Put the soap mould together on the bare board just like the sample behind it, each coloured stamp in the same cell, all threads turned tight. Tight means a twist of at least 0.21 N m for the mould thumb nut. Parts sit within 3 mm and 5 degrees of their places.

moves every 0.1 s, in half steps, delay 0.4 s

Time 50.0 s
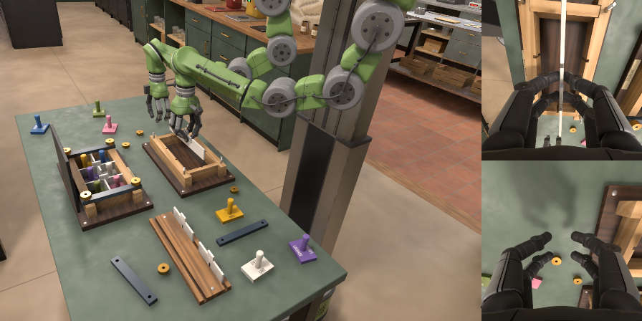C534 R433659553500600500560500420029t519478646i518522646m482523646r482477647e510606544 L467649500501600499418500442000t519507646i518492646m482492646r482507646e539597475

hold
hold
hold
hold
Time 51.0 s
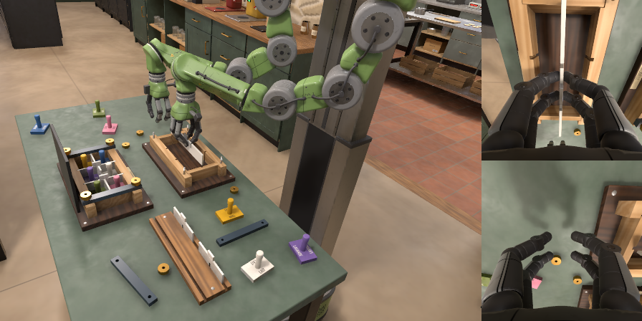C534 R433659553500600500560500420029t519478646i518522646m482523646r482477647e510606544 L467653500500600500417500444000t519507646i518492646m482492646r482507646e539599475

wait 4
L504502501
L504506501
L506512499
L503516499
L503514499
L503510499
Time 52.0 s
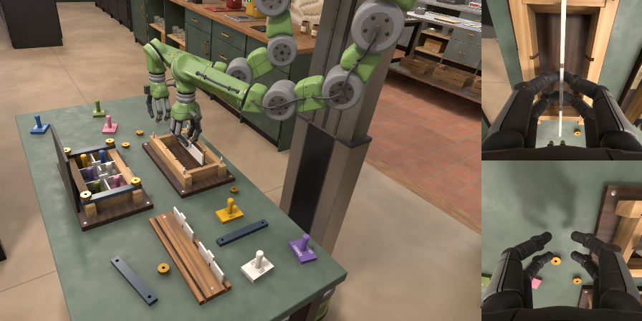C534 R434659553500600500560500420029t519478646i518522646m482523646r482477647e510606543 L467654500500600500417500444000t519507646i518492646m482492646r482507646e539599475

hold
hold
hold
L503504499
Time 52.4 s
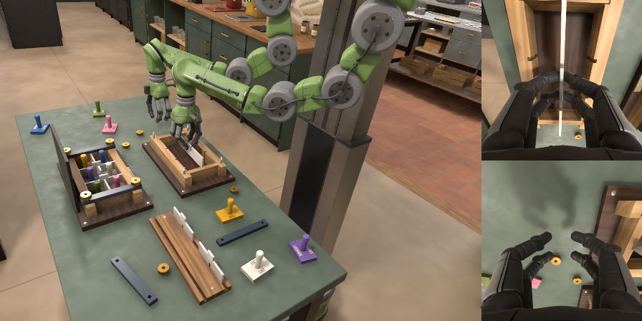C534 R434659553500600500560500420029t519478646i518522646m482523646r482477647e510606543 L467657500500600499417500444000t519507646i518492646m482492646r482507646e539600475

L503514499
L503526499
L503534499
L503530499
L503520499t500484492i500524487m500524487r500477487
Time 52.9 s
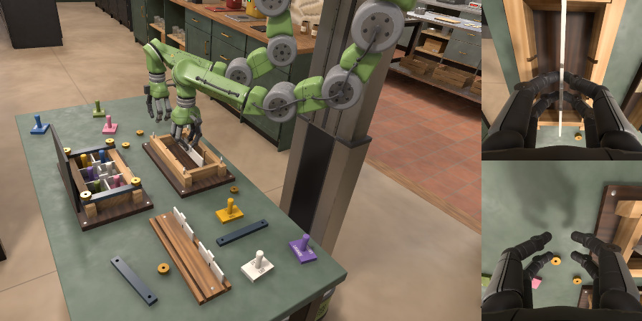C534 R434659553500600500560500420029t519478646i518522646m482523646r482477647e510606543 L467658500500600500417500444000t519507646i518492646m482492646r482507646e540600475

L503508499t500495497i500509496m500509496r500492496
Lt500501500i500499500m500499500r500501500
Lt500501500r500501500
Lt500501500i500498500m500498500r500501500
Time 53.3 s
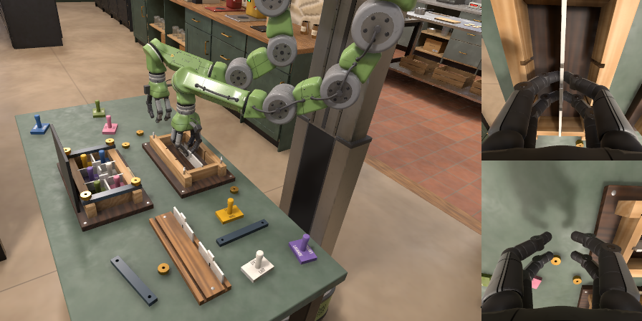C534 R433659553500600500560500420029t519478646i518522646m482523646r482477647e510606543 L467664500500600500417500444000t519507646i518492646m482492646r482507646e540602475

Lt500502500i500498500m500498500r500501500
L503496499t500505500i500495500m500495500r500506500
L503486499t500508500i500492500m500492500r500509500
L503472499i500494500m500494500r500508500
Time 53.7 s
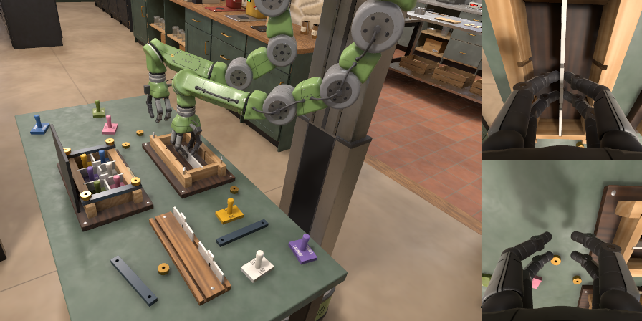C534 R434659553500600500560500420029t519478646i518522646m482523646r482477647e510606543 L467665500500600500417500444003t519509647i518490647m482490647r482509647e540602475

L503460499i500496500
R504496498500498500500t500502500i500498500m500498500r500503500 L504452498
R503484488500496500500t500503499i500496499m500496499r500504499 L508448488
R503472473500492500500t500508498i500489497m500489497r500512497 L511448473500498500500
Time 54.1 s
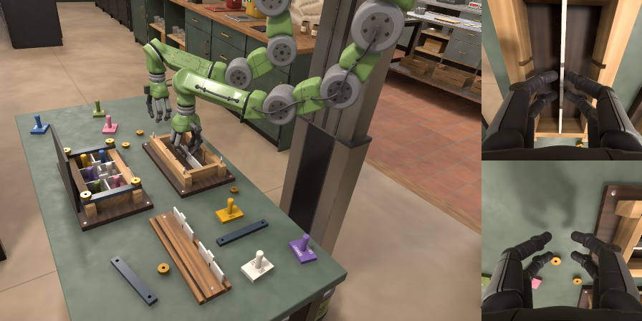C534 R433659553500600500560500420029t519478646i518522646m482523646r482477647e510606543 L467663500500600500417500444014t518515647i518485647m482484647r482515647e540602475

R505460446500484500500t500501500i500498500m500498500r500502500 L519456446500496500500
R507456421500476500500t500505499i500493498m500493498r500507498 L527462420500496500500
R512452392500468500500t500497502i500505502m500504502r500495502 L538468393498494499500
R514452375500462500500t500498501r500496501 L543474375498494499500
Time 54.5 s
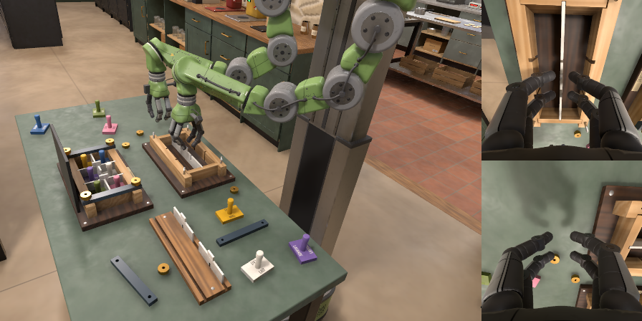C534 R434657551500600500561500421024t519480646i518520646m482521646r482480646e510606543 L467654499500600500417500444019t518518647i518482647m482482647r482518647e540600474

R518460365500460500500 L545482364499494497500
R520470366498460499500 L545488364499494497500
R524478367498458499500 L545494364498492499500
R527484366498458499500 L545500364498492499500
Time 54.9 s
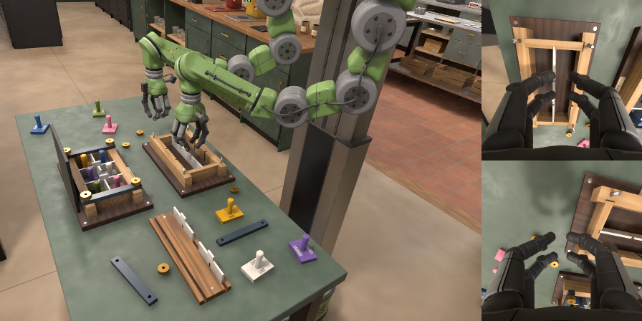C534 R435648534500600500575500434018t519482646i518516645m482516645r482484646e510603540 L473646482499600500419499441019t518518647i518482647m482482647r482518647e546601468

R531492367497458501500 L545506364498492499500
R536498367497458501500 L546510362498492499500
R540504368497458501500 L546512362498494499500
R543508367498458499500 L545514361497494498500
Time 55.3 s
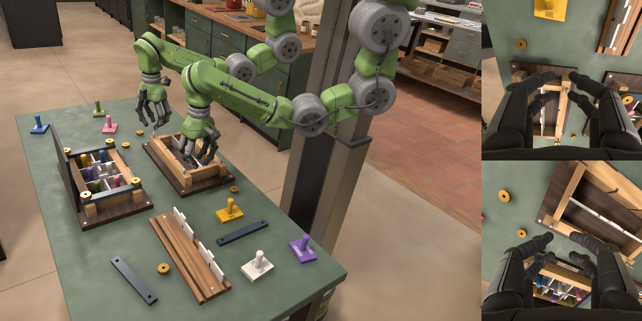C534 R439643506500600501591500458024t519480647i518520647m482520647r482480646e509599534 L482644454499600501422500437019t518518647i518482647m482482647r482518647e556601458

R546512370498458499500 L545516364497492498500
R550516372497458501500 L545516364498492499500
R554520372497458501500 L545516364497492501500
R556522376497458501500 L543514367497494501500
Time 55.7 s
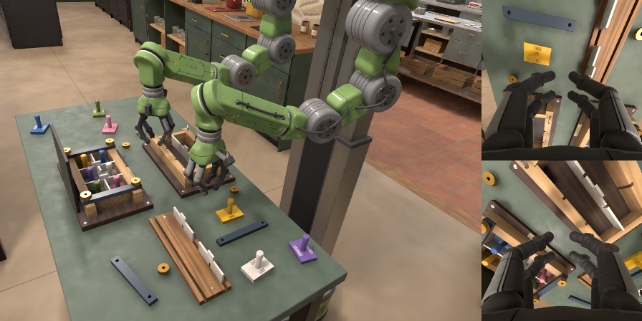C534 R446643479500600501599500486024t519480647i518520647m482520647r482480646e507598525 L490646427499600501425500434019t518518647i518482647m482482647r482518647e561602452

R560522379497460501500 L540512382497494501500
R563522381497460501500e503482430 L534510402
R564522386496460499500 L526508433498496499500
R562522397496464499500 L515504460
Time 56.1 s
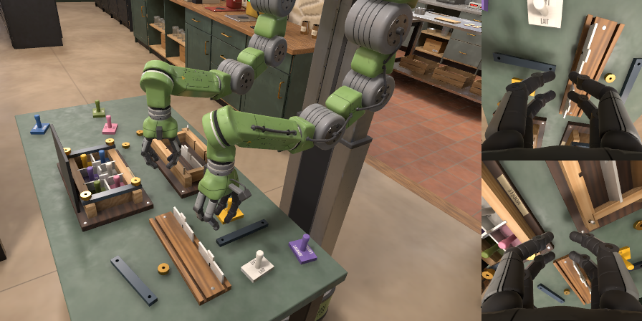C534 R456647453500600501599500516024t519480647i518520647m482520647r482480646e505598512 L499649399500600501429500430019t518518647i518482647m482482647r482518647e562602443

R550522418496470499500 L507500483
R537518441497478501500
R521516468497488501500
R509512487497494501500
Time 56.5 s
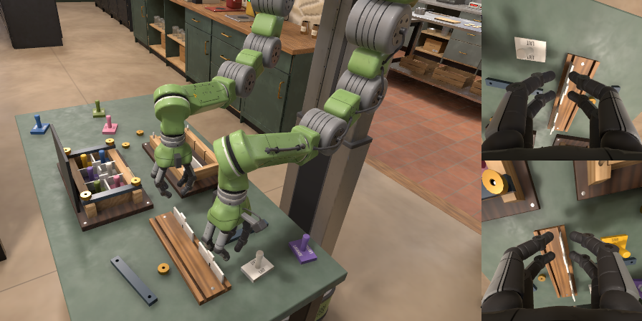C534 R469652429500600501590499543024t519480647i518520647m482520647r482480646e506594498 L505652381500600501431501428019t518518647i518482647m482482647r482518647e560600435

R503508499
hold
R501502503
hold
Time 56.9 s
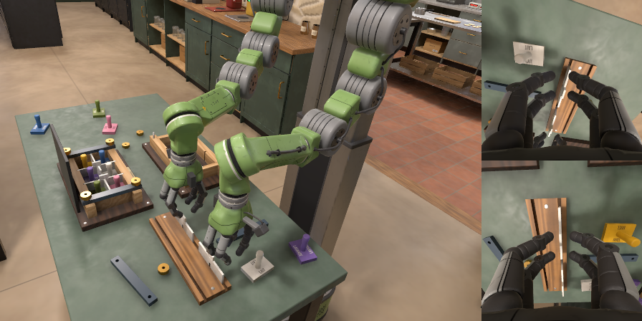C534 R476656418500600501584500555024t519480647i518520647m482520647r482480646e507591488 L505652379500600500431500428019t518518647i518482647m482482647r482518647e560600433

hold
hold
hold
hold
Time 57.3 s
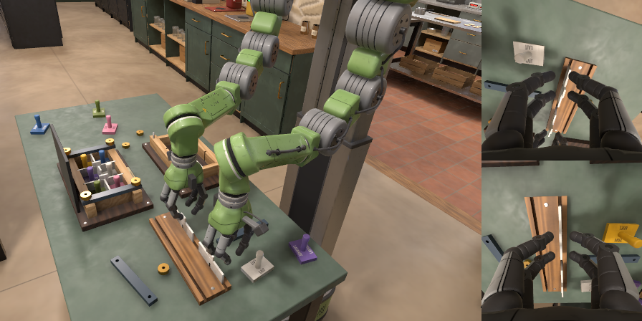C534 R476657417500600500583500555024t519480647i518520647m482520647r482480646e507592488 L505651380500600500431500428019t518518647i518482647m482482647r482518647e560600433

R499498504
R497498508 L501498506
hold
L499498504
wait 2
R502504501i500499500m500499500
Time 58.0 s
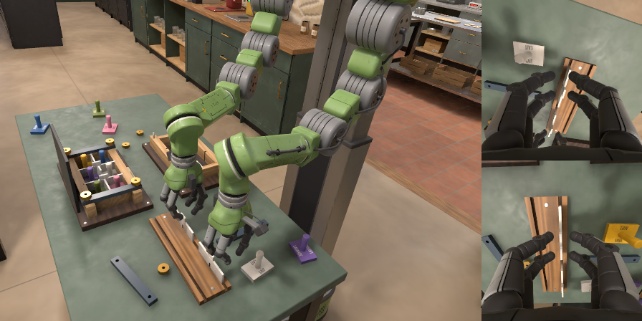C534 R475657418500600500583500555024t519480647i518520647m482520647r482480646e507592489 L505652380500600500431500428019t518518647i518482647m482482647r482518647e560600434

R500512500498500499500t500504499i500493498m500493498r500506498 L501498503497500501500
R499526502t500502500i500497500m500498500r500502500
R499534502t500504498i500494498m500494498r500506498
R501540503t500508497i500489496m500489496r500511496
